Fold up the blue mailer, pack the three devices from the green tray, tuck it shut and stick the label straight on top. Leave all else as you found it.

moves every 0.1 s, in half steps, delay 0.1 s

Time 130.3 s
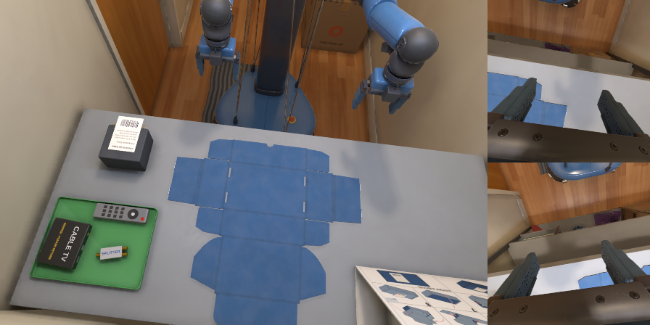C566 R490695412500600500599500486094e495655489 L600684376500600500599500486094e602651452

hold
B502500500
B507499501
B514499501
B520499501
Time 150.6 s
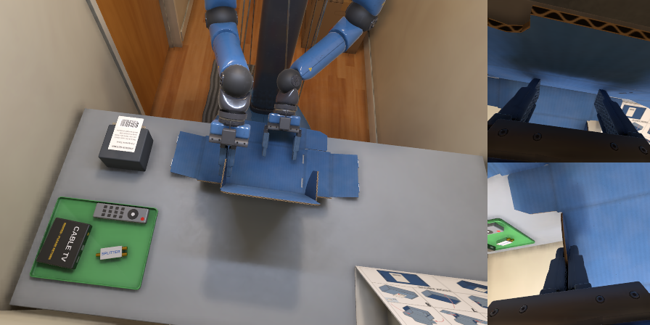C566 R497688333488563423599501485008e491674454 L537722354489554416599500488083e601674455

R516526593489498500500
R517536589490498502500
R517548583492498500500
R514560578490498502500
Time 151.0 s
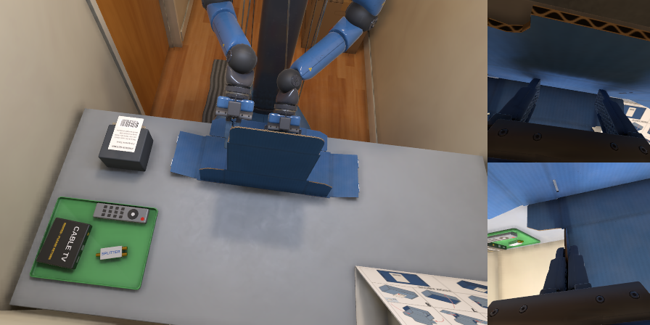C566 R499694351488556418599500485007e485673477 L537722354489554416599500488083e601674455

R512572571490498502500
R512580562490498502500
R512588551490498502500
R510586538492498500500
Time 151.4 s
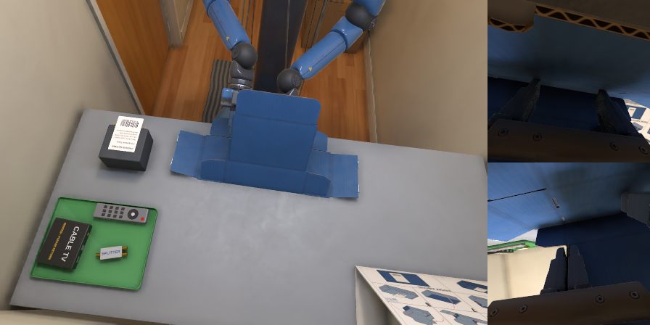C566 R502709365487547413599500485008e477670489 L537722354489554416599500488083e601674455

R507556521
R504522510
hold
hold
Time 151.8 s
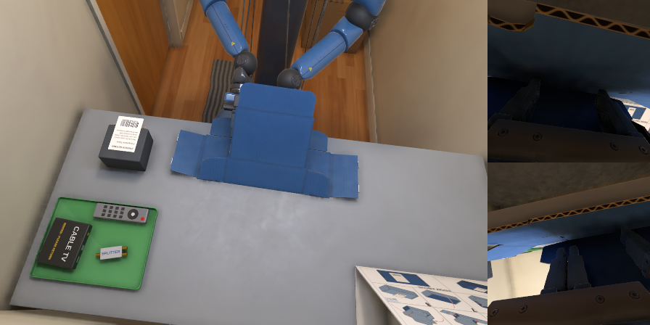C566 R502718369486543411599500485007e476669489 L537722354489554416599500488083e602674455

hold
hold
hold
R500472489507498498500
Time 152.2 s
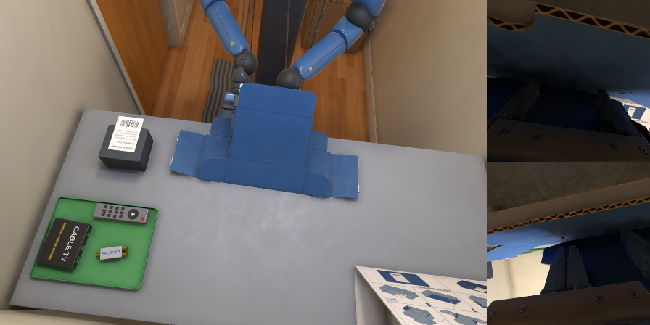C566 R502718369486544411599500485007e476669489 L537722354489554416599500488083e601674455

R498438473511498497500
R498422459508498497500
R496424449507498498500
R496428441508498500500
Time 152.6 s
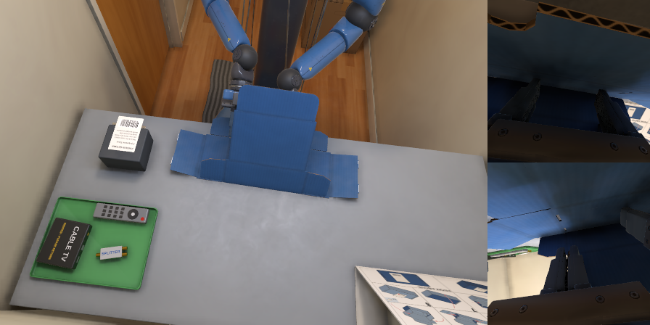C566 R501706363487552415599500485007e481671485 L537722354490554416599500488083e602674455

R495436434510498498500
R493444427508498497500
R495454428507498498523 L507528501
R499470452 L501510499510502498500
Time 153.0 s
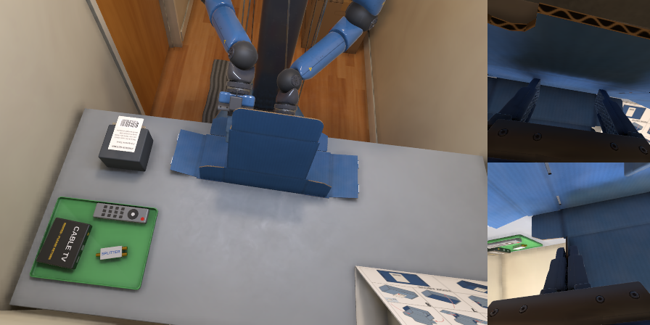C566 R499692347488560421599500485008e488674469 L537722354490554417599500488083e602674455

R503482486 L497492494510504498497
R506472528497498500500 L496488487517502497500
R511460566500498500495 L494490486527500495500
R513476585500500500475 L496496487532502495500
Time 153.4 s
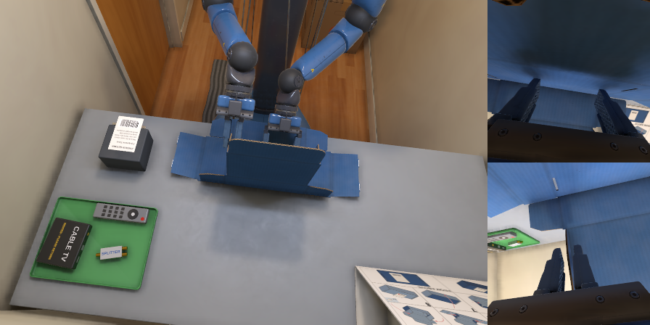C566 R501686352489560421599500486030e487674472 L536720352490565425599500486080e598674453

R514502589503500500500 L497502489535502495500
R520526586506500500500 L497504486537500497500
R521540582506500500500 L498506484537500497500
R520546580507500498500 L498506484537500494500
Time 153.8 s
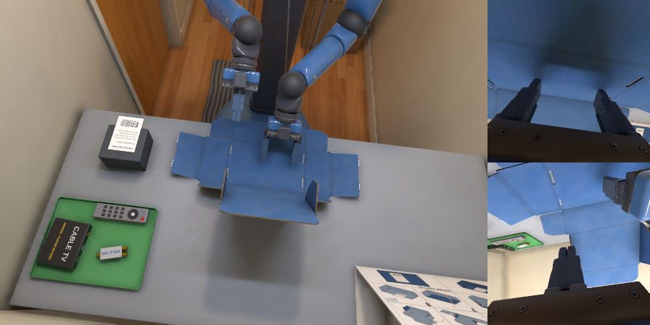C566 R504688369489562422599500486000e478670487 L536721349491581442599500485080e591674443

R518548579507500498500 L498506484537500494500
R518556573506500500500 L500506486535498495500
R517566566507500498500 L498506487535498495500
R515576554507500498500 L497506486535500495500
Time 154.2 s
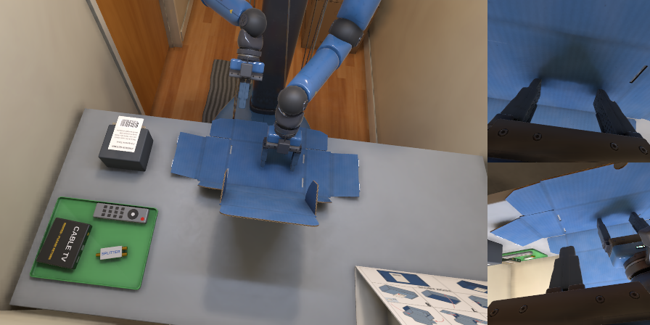C566 R508700386489565425599500485000e465666493 L536722346495594467599500486080e582671430

R512584542507500498500 L500506486534500497500
R510588532507498498500 L501512490523500497500
R509588525506498500500 L500518497
R506578511504500499500 L501520501
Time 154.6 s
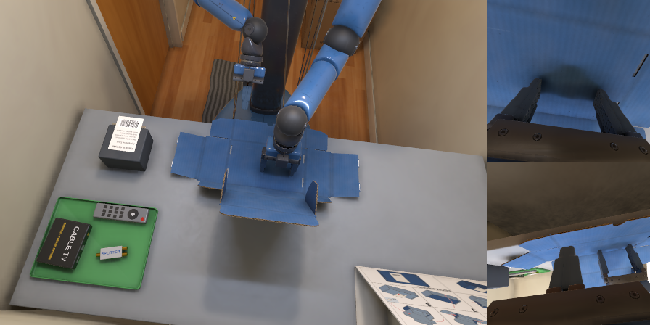C566 R511721395490569429599500486000e460665490 L535724343498599487599500485080e578667420

R503564494504500499500 L501526501
R498544473 L501528501
R495522459
R497484466
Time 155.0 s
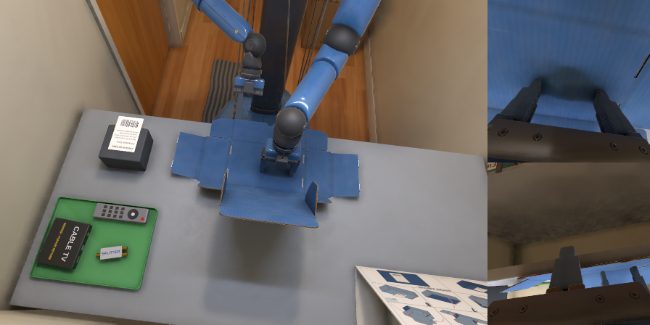C566 R511731393490570429599500486000e466667489 L535724343498599486599500485080e577667419

R497452480
R497436477
R495436462
R494444449
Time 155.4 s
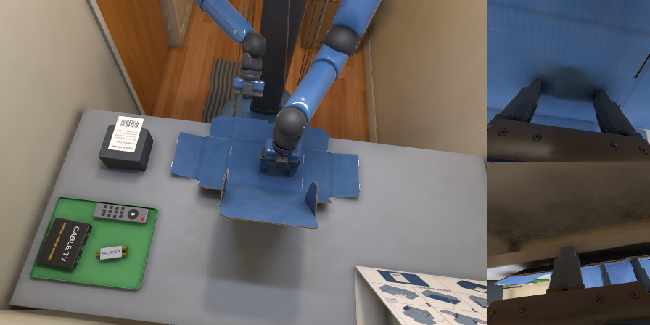C566 R510719387490571430599500486000e469668491 L535724343498599486599500486080e577667419

R493456441
R492470434
R492482431
R490496432
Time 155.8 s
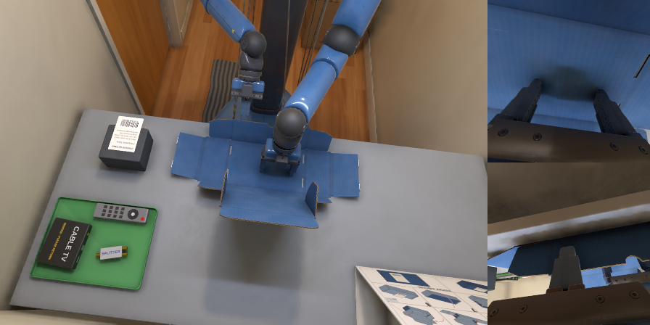C566 R509713376490571430599500486000e478671486 L535724343498599486599500486080e577667419

R490510435
R492522442
R492528453
R495520473
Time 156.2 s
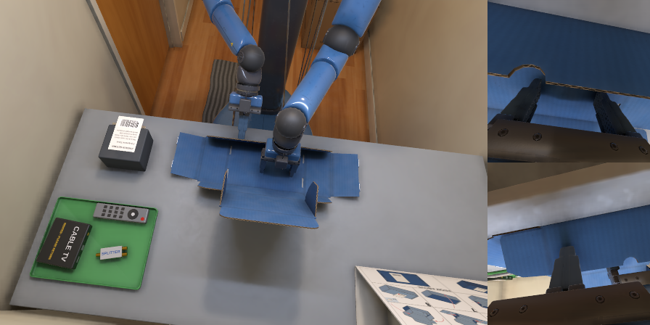C566 R507716363490570430599500486000e483673478 L535724343498599486599500486080e577667419

R497510489
hold
hold
hold
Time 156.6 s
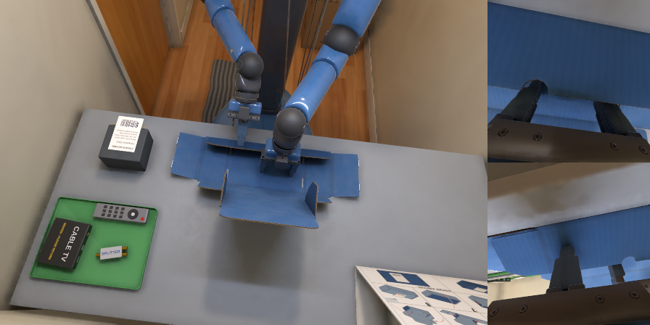C566 R507716362490570429599500486000e484673477 L535724343498599486599500486080e577667419

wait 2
R499500501
R502486530
R504472559504500499500
R497468569513498490500
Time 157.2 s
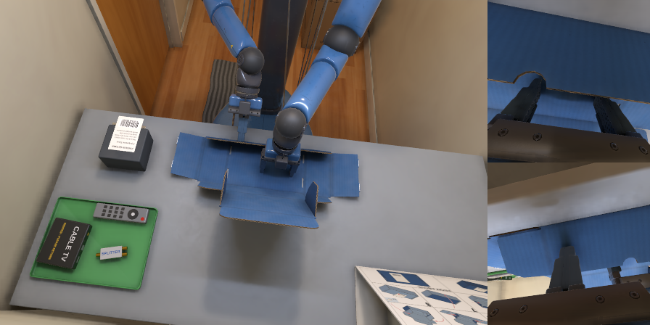C566 R508712371491572431599499486000e481672483 L535724343498599486599500486080e577667419

R490468562520494483500
R485470558525492480500
R481474554527492478500
R467484540527492478500
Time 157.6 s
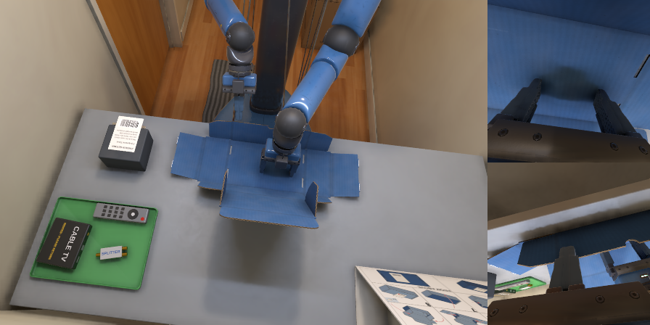C566 R504705384507583445598485490000e481669493 L535724343498599486599500486080e577667419

R451494525527492478500
R438500512527492478500
R432504507527492478500
R429506504527492478500
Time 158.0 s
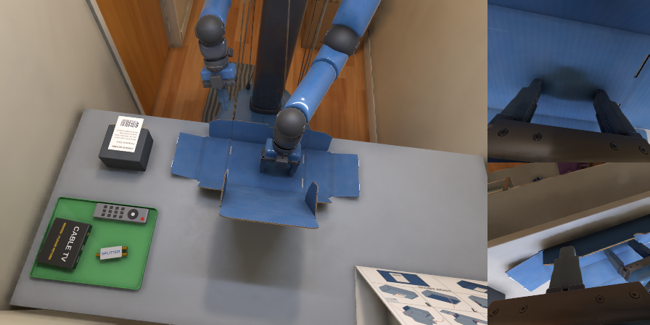C566 R492705388523589460596472492000e494671487 L535724343498599486599500486080e577667419

R434506505522494480500
R458504503514496488500
hold
R499500496503500500500
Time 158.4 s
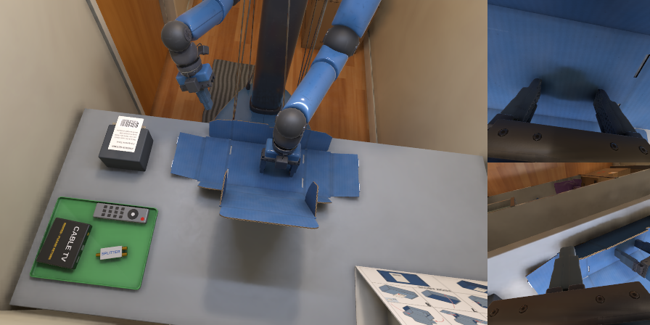C566 R483706389533590470593463492000e495673477 L535724343498599486599500486080e577667419

hold
R500506494
R508530486501498501500
R517556474
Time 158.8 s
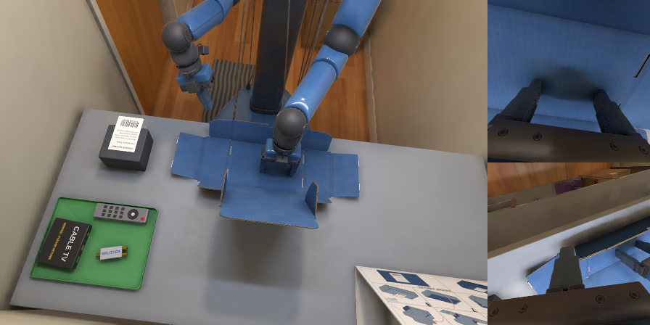C566 R484710387532590471593464492000e495673477 L535724343498599486599500486080e577667419

R521568467500498500500
R521564464
R506540448
R492514428
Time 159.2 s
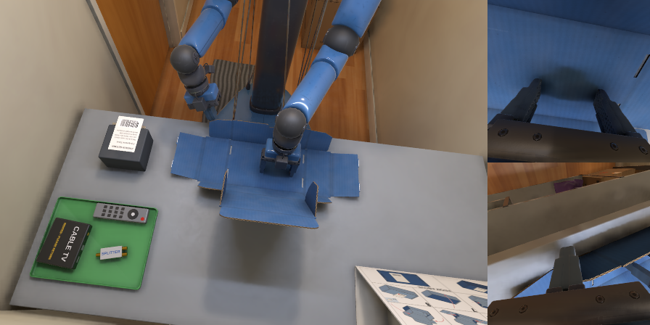C566 R487721380533590471593464493000e492674472 L535724343498599486599500486080e577667419

R497500419
R510494421
R536488429
R560484441
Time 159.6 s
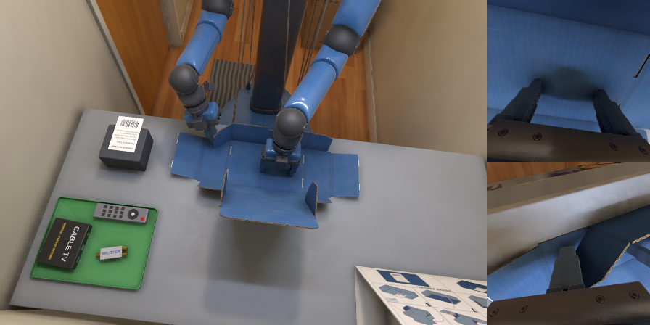C566 R492719362533590471593464493000e488674458 L535724343498599486599500486080e577667419

R565484465
R559488488
R558496509
R558504523
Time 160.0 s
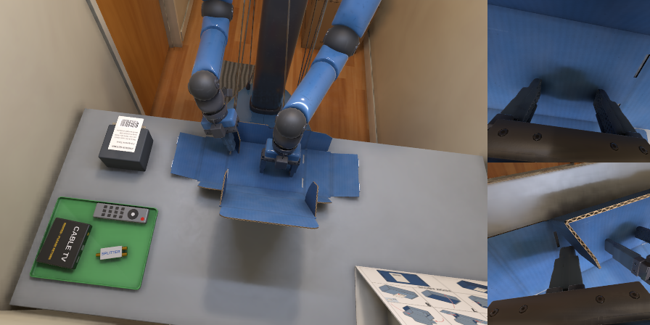C566 R506716362532590471593464493000e489674456 L535724343498599486599500486080e577667419

R550514529
R539522532
R520518519
R504508504
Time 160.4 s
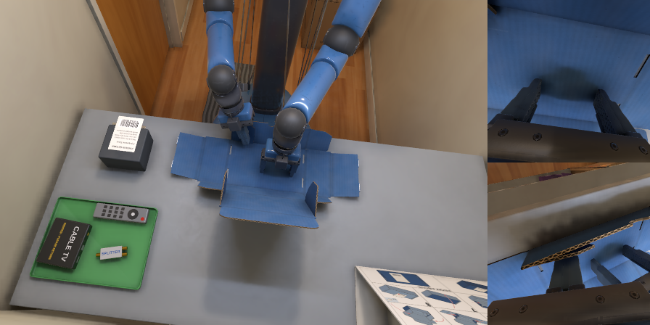C566 R513719367532590471593464493000e489674463 L535724343498599486599500486080e577667419

hold
R496500493
R477476475
R453452454504500499500
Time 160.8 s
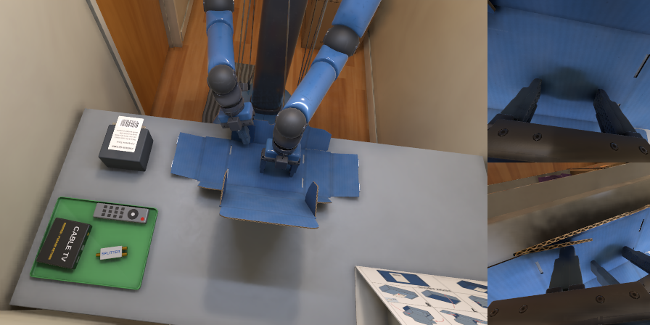C566 R509715364533590471593464493000e489674461 L535724343498599486599500486080e577667419

R437446444507498498500
R430452446507498498500
R426462447507500498500
R423470445508498500500
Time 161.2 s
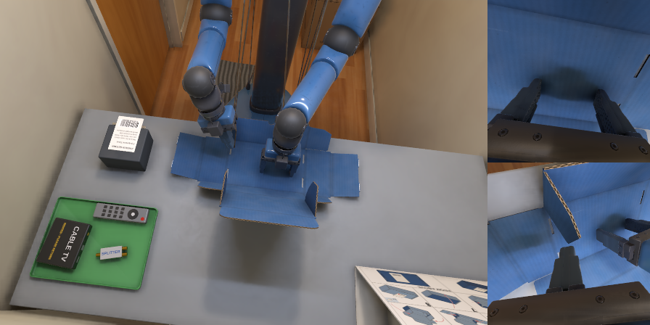C566 R495706354534591475592463492000e486672445 L535724343498599486599500486080e577667419

R424478438508498500500
R430484432508500500500
R441496423508500500500
R453508413507498501500
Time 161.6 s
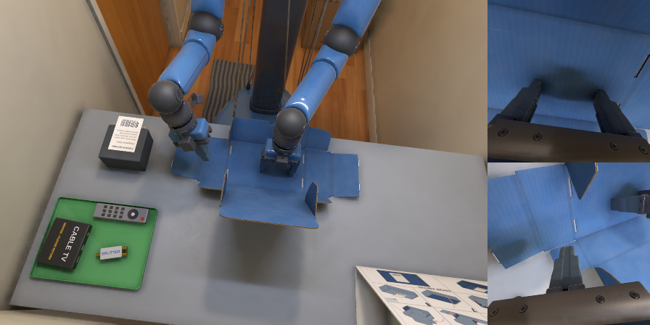C566 R479702338536592482592462490000e479665426 L535724343498599486599500486080e577667419

R466516406506498500500
R475524408506500500500
R492548428506500500500
R513570455
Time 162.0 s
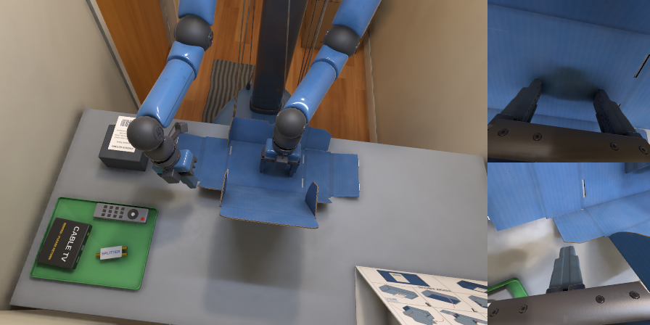C566 R475708322537592487592462490000e474652406 L535724343498599486599500486080e577667419

R525574485
R527564515
R521530551504500501500
R515500579511498500500
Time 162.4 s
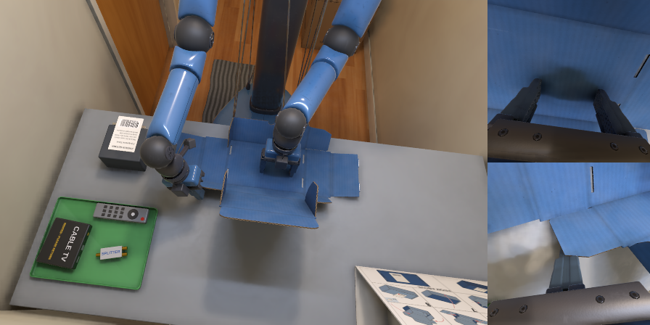C566 R479718325536592487592462490000e476654409 L535724343498599486599500486080e577667419

R523514594
R534528586503500500500
R559522566489502503500
R580510544476504505500
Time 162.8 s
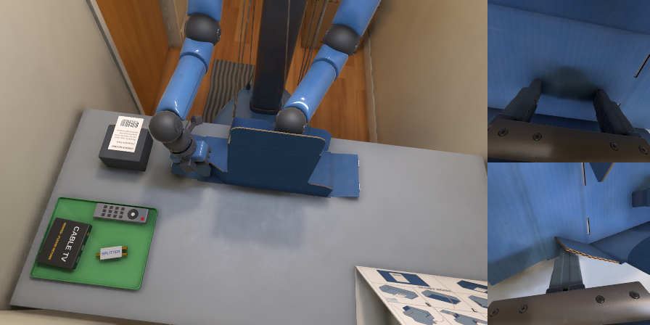C566 R486717342536592486592463490000e482666428 L535724344498599487599500485080e578667419

R584500517472506503500
R572492489472506503500
R562500468472504503500
R554508452473504505500
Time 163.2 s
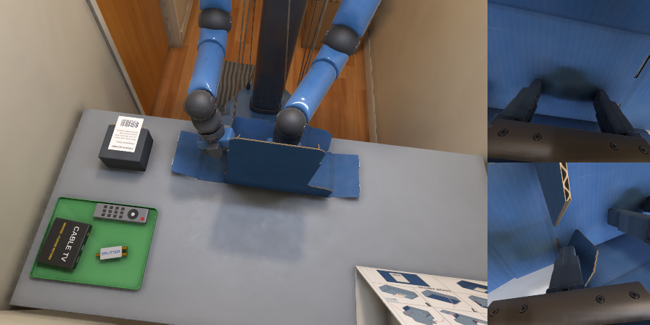C566 R504717341530587462593465494000e488671442 L535724344498599486599500485080e577667419

R542518448484502502500
R526524450
R512518467
hold
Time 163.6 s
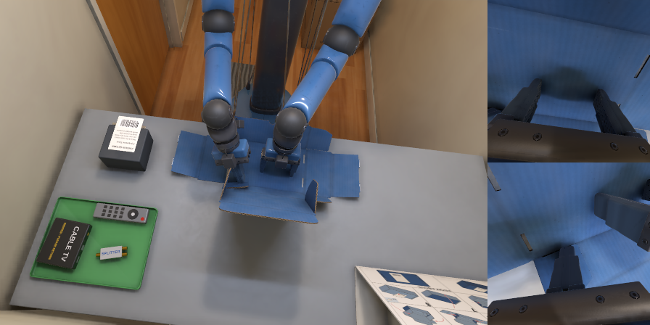C566 R508720333530586458594465495000e490670437 L535724344498599487599500485080e577667419

hold
R496500501
R485480524501500501500
R471460547504500504500 L501520501
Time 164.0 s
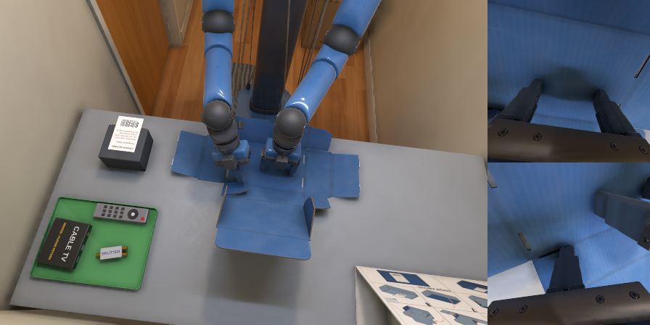C566 R506716337529586458594466495000e489671440 L535724344498599487599500485080e577667419

R460460559510502507500 L504488501
R454464562514502511500 L507448504
R468448553516500512500 L510414501497496500500
R487432543516500512500 L517410508499496501460
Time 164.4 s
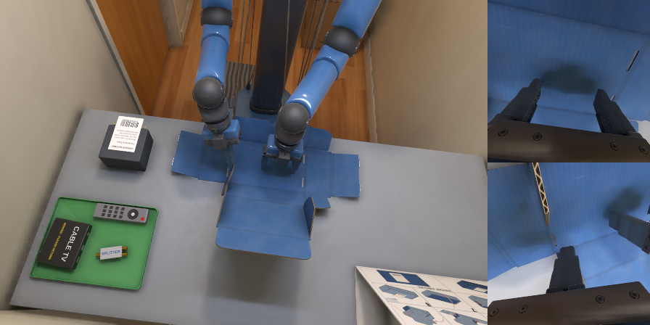C566 R499708348523591466596473492000e488673446 L536714344498599486599500486080e578667420

R496454524511500508500 L538426518499498507460
R506486506507500504540 L560442525497500511460
R541500492509500511540 L571454527497502514500
R573504485516500521540 L577466533497502517460
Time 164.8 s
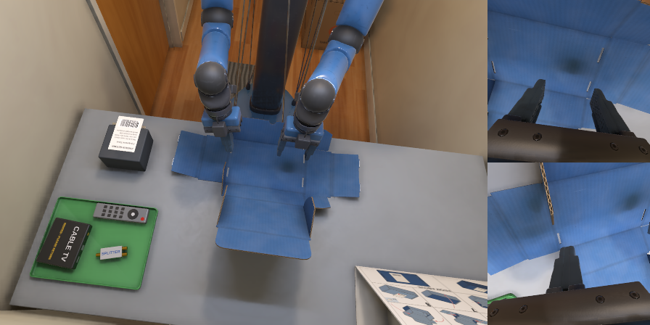C566 R502702351517595472597480490006e490672442 L548700349490598485599508486055e585670426

R582528485519502524540 L577482544497500517460
R570552485519502524540 L573498554497500517460
R547564489513502518540 L565512563497500517500
R524564490506500508531 L559522568497502517500
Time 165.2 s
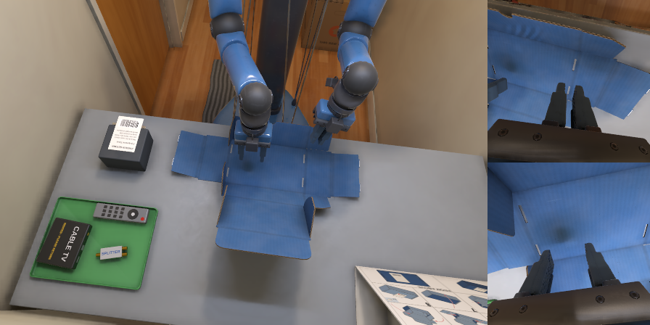C566 R517712347499599485599499487064e497668432 L564698360476596483597521485000e594674442

R508562491 L556524568496502516500
R500558492500500500500 L556524568497500514500
R497544494 L558526567499500516500
R500528497 L553524560497502514500
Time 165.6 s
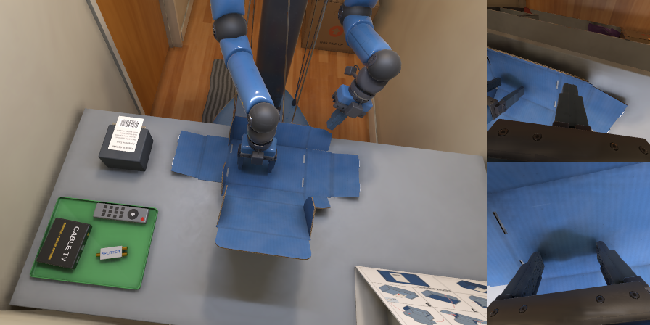C566 R518724345498599487599500487080e498667430 L577704375464591481593533484000e596673463

R500522500 L532514536497500509500
R500526500 L509506511
R500528500
hold
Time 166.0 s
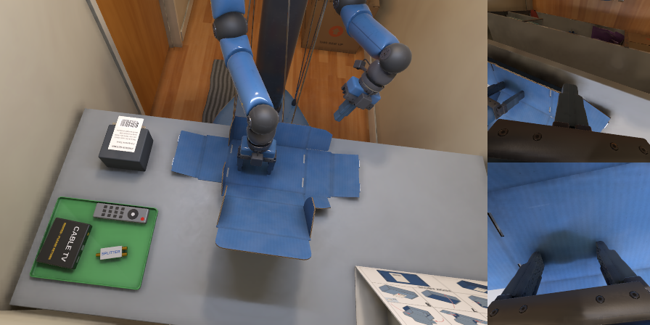C566 R518724345498599486599500487080e498667430 L581705381461590480592536483000e593672469

hold
hold
hold
hold
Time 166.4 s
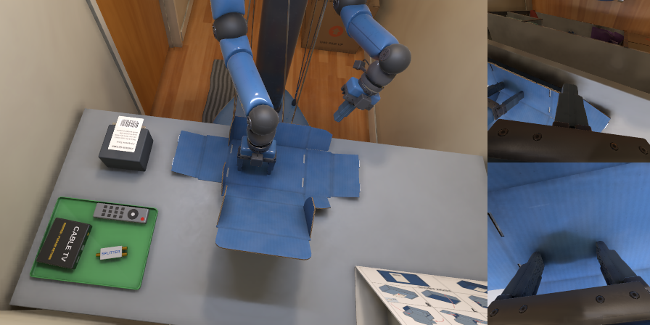C566 R518724345498599486599500487080e498667430 L581705381461590480592536483000e593672468

L501502493
L503502491
L503502491
hold
hold
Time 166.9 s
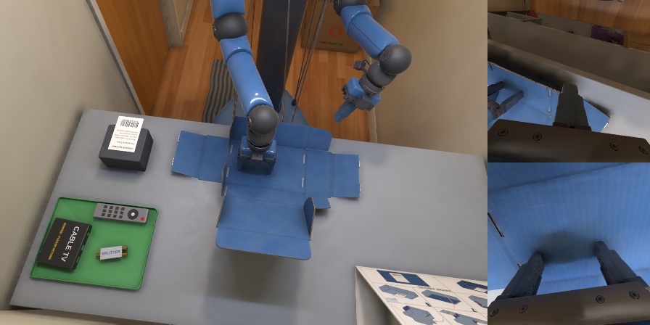C566 R518724345498599486599500487080e498667429 L582705380461590480592536483000e594672468

L490534487503502500500
L480566481503504500500
L474572469500502500500
L475560454
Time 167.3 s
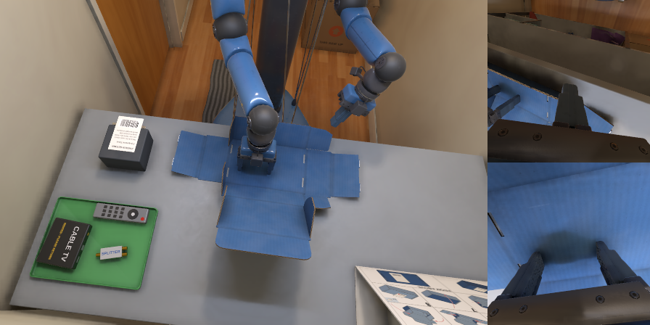C566 R518724345498599486599500487080e498667430 L578716377460590481591536482000e595673466

L482534430
L487510413
L483510408
L469502414
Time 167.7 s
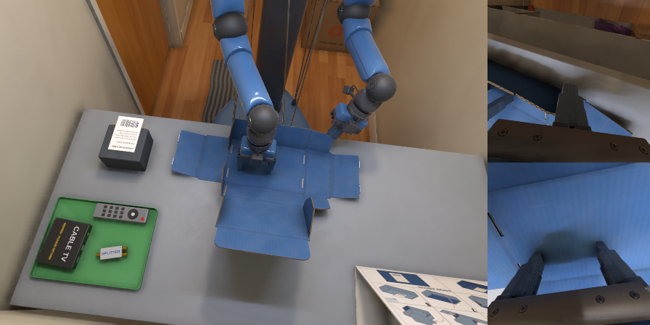C566 R518724345498599486599500487080e498667430 L573720361460590481591537482000e596674451

L448488436
L429482459
L430482483
L441486504
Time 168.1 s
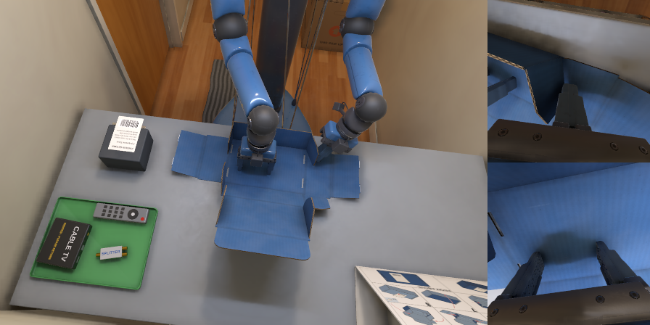C566 R518724345498599486599500487080e498667429 L560717352461590481592536482000e595674441

L447496521
L450506535
L460516542
L471522541
